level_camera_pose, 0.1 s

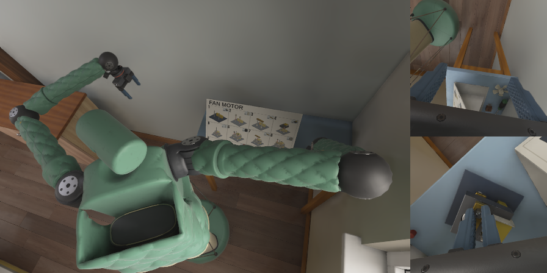R 386 1203 447, 0 100 0, -74 0 68, 10. L -542 913 826, 19 98 -7, 36 0 93, 90. Base. Camera 1296, -13 87 48, 99 15 0
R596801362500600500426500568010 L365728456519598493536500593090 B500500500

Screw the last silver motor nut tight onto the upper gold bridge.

R596801362500600500467500594007
